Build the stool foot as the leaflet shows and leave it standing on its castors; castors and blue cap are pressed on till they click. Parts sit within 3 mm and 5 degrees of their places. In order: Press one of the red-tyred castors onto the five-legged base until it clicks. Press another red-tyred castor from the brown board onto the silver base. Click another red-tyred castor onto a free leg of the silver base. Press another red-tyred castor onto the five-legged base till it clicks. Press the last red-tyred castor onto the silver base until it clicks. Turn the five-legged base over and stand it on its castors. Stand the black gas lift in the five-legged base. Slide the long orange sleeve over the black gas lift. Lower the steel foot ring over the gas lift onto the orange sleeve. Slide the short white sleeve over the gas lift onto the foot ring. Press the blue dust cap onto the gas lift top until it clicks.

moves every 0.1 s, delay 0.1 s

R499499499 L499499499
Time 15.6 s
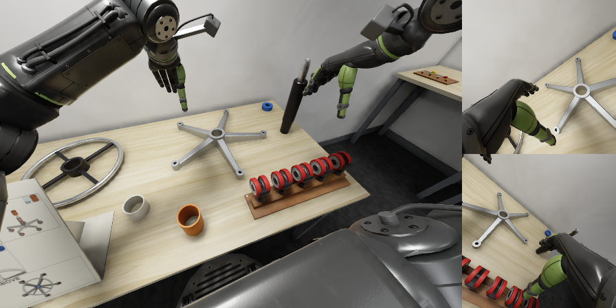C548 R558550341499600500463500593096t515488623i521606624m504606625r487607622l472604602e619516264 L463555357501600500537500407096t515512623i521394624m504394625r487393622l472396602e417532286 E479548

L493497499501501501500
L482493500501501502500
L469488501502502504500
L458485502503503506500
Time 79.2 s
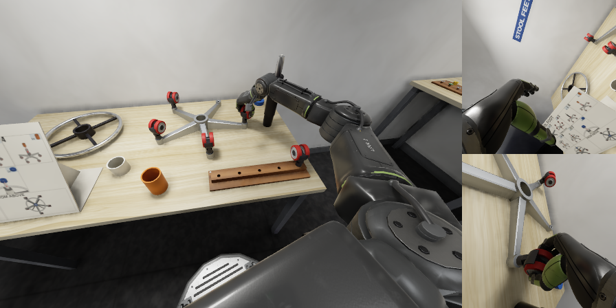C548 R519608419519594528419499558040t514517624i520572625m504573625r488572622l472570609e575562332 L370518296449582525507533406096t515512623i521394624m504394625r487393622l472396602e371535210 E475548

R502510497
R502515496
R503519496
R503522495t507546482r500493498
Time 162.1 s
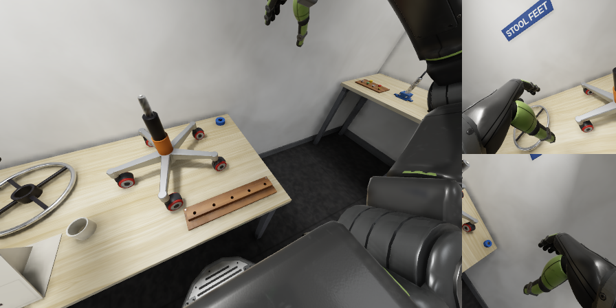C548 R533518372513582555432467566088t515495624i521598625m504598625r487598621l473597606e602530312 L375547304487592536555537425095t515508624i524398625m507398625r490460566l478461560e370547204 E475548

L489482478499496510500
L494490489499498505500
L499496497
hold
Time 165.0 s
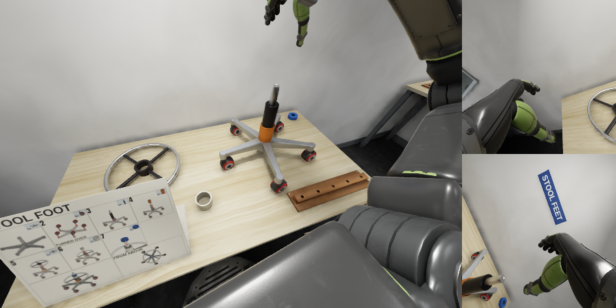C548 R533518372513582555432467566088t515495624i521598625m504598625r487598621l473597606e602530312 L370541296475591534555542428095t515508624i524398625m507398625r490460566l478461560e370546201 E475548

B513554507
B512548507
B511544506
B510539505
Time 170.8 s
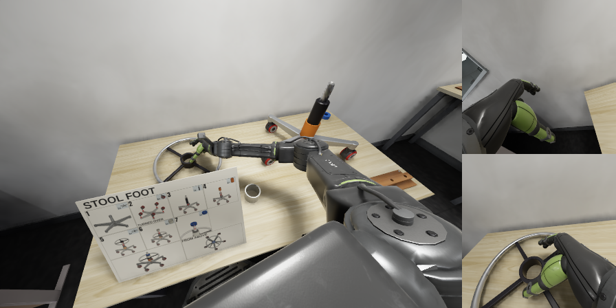C548 R453636377424565493491500600096t515490624i523604625m506605625r490540566l478539559e560587328 L370541296475591534555542428095t515508624i524398625m507398625r490460566l478461560e370546200 E475548

R501498500
hold
hold
R495511499500501501500t500503501i500497501
R489523499t500510502m500496500r500500499
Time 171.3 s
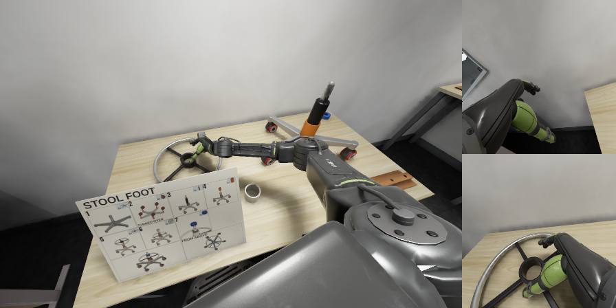C548 R452637377424564493491500600096t515490624i523604625m506605625r490540566l478539559e559588328 L370541296475591534555542428095t515508624i524398625m507398625r490460566l478461560e370546200 E475548

R486526498500501500500t500502500r500499500
R487521499t500509502i500497501m500496501r500500499
R488518499t500496499i500499500m500499500r500500501
R490517499
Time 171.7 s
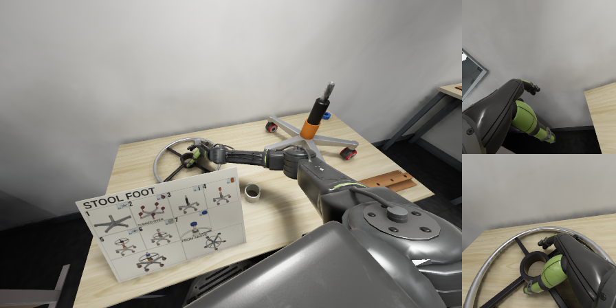C548 R447647376424564494492500600088t515497625i523600626m506601626r490540565l478539559e551595324 L370541296475591534555542428095t515508624i524398625m507398625r490460566l478461560e371546200 E475548

R494510499
Ri501504499
Ri501506498
Rt500506500i500503498m500495500
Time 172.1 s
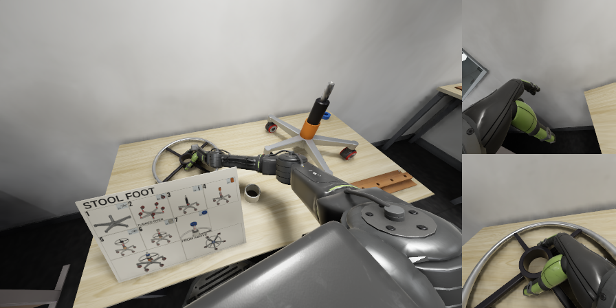C548 R444651377424565494492500600092t515493624i524598627m506601625r490540566l478539559e548597323 L370541296475591534555542428095t515508624i524398625m507398625r490460566l478461560e370546200 E475548

Ri500500499
Rt500505500i500501499m500495500
Rt500505500i500504499m500495500
Rt500505500i500508498m500495500
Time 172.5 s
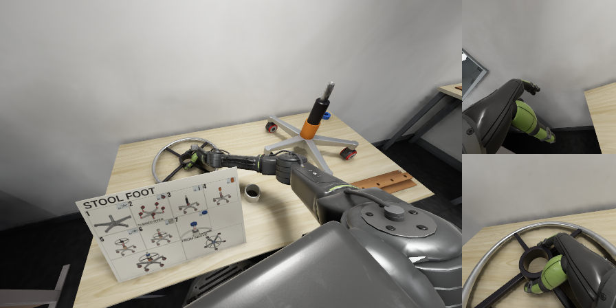C548 R444651376424565494492500600082t515499624i523596627m506596625r490540566l478539559e548597323 L370541296475591534555542428095t515508624i524398625m507398625r490460566l478461560e371546200 E475548

Rt500505500m500495500
Rt500505500m500495500
Rt500499500m500495500
Rt500499500m500495500
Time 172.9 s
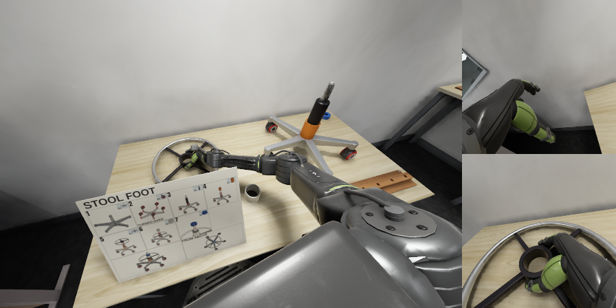C548 R444651376424564494492500600079t515502624i523603625m506589625r490540566l478539559e548597323 L370541296475591534555542428095t515508624i524398625m507398625r490460566l478461560e371546200 E475548

Rt500508501i500497501m500497500r500500499
Rt501523499i500491502m500492499r500500497l501501498
Rt502536496i499484504m500486498
Rt502536495i499485503m500483497r500500497l501501497
Rt502534494i500488501m500478496r500500497
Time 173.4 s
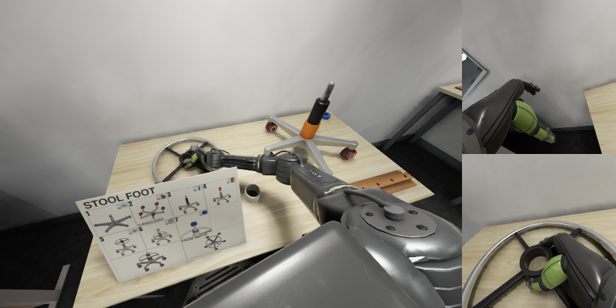C548 R444651376424564494492500600070t515508625i523595627m506590625r490540563l479540557e548597323 L370541296475591534555542428095t515508624i524398625m507398625r490460566l478461560e371546201 E475548

Rr500500497l500500498
Rr500500497l500500498
Rt501535494i499492501r500500497l500500498
R501496499
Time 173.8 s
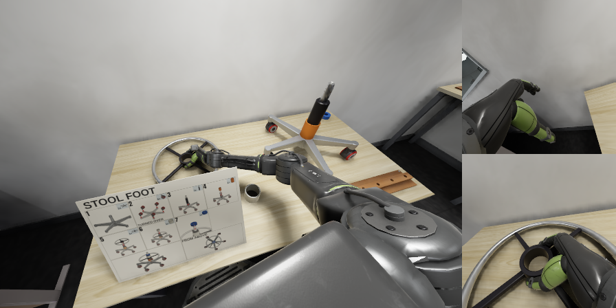C548 R444651376424565494492500600068t516508625i523592627m506590625r490540560l479540554e548597323 L370541296475591534555542428095t515508624i524398625m507398625r490460566l478461560e371546200 E475548

R502487500r500501497l500501498e504491506
R504475501500501501500e510486509
R514461506502505502500e520487508
R526455509503508502500t505534494m500477496r500501499l500501498
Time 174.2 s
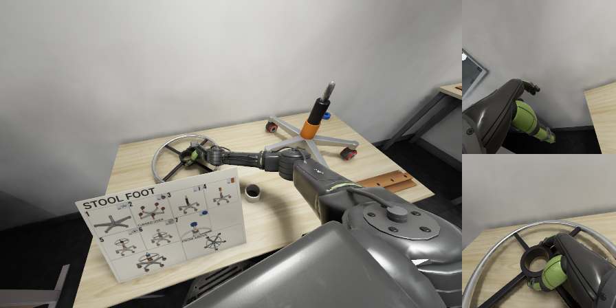C548 R447643377423564497495499600068t512508625i522592627m506590625r490541557l478541552e553593325 L371541296475591534555542428095t515508624i524398625m507398625r490460566l478461560e371546200 E475548

R533453512504510502500
R533454512504510502500
R533456511504510502500t505534494r499501499e527487501
R533456511504509502500e525484502
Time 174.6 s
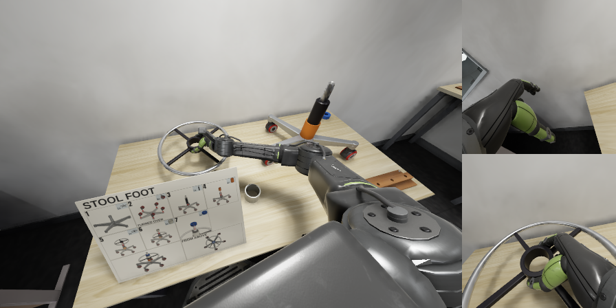C548 R460624383423562512511494599068t513508625i522592627m505590625r490542556l478542551e566588326 L370541296475591534555542428095t515508624i524398625m507398625r490460566l478461560e370546200 E475548

R534456511503509501500e525483501
R535457510503509501500e524482500
R535458510503509501500e523481500
R535458509503508501500e522481499
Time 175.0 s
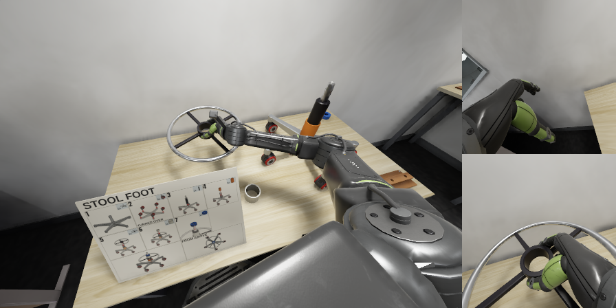C548 R475606388425560526524489596068t514508625i522592627m505590625r490542556l478542551e577581326 L370541296475591534555542428095t515508624i524398625m507398625r490460566l478461560e370546200 E475548

R536458508502508500500e521480498
R537459508501508499500e522479496
R538460508501507499500e521479495
R538460507502507500500e521478494
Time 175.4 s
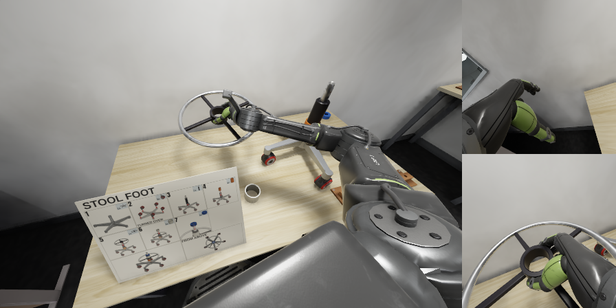C548 R491590393429560536535487593068t514508625i522592627m505590625r490542556l478542551e587572324 L370541296475591534555542428095t515508624i524398625m507398625r490460566l478461560e370546200 E475548

R538460506501507500500
R539461505500506499500
R540462504500506498500t505535494i501492501m500478496r500501500
R541462504500506498500
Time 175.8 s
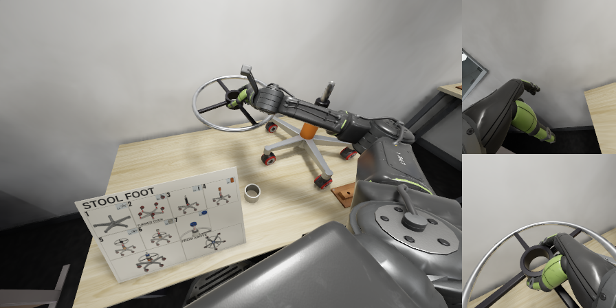C548 R508574396433561543544486589068t514508625i522592627m505590625r490543556l478542551e596563320 L370541296475591534555542428095t515508624i524398625m507398625r490460566l478461560e370546200 E475548

R541463503500505498500
R541464503499505498500
R543464502499505498500
R544465501499504498500
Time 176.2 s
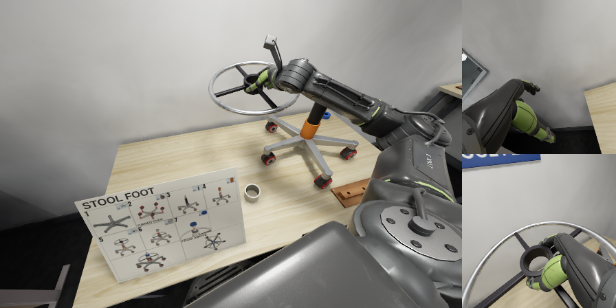C548 R526559398439563547550486585068t515508625i523592627m505590625r490543556l478542551e604557314 L370541296475591534555542428095t515508624i524398625m507398625r490460566l478461560e370546200 E475548

R545468500498504498500
R545469500497504498500
R547470500497503498500
R548472499497503498500
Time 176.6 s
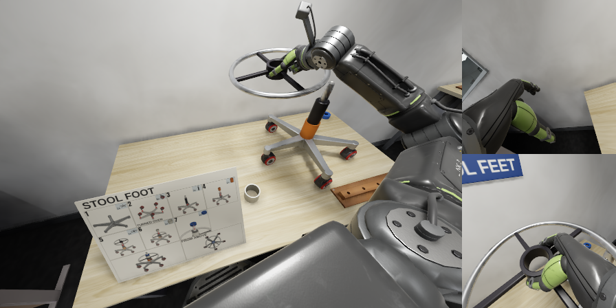C548 R546547399443567547554488583068t515508625i523592627m505590625r490543556l478542551e610552307 L370541296475591534555542428095t515508624i524398625m507398625r490460566l478461560e370546200 E475548

R549476497497503498500
R550479497497502499500
R551484497496502500500
R552489496496502501500
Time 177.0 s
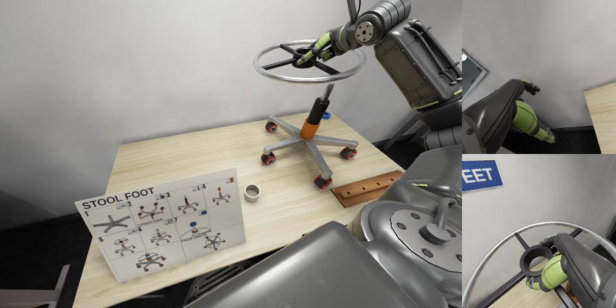C548 R567539398445570546557491582068t515508625i523592627m505590625r490543556l478542551e614550301 L370541296475591534555542428095t515508624i524398625m507398625r490460566l478461560e370546200 E475548

R552498496497502503500
R550508497499502506500
R541520499500502507500
R530526500501502507500
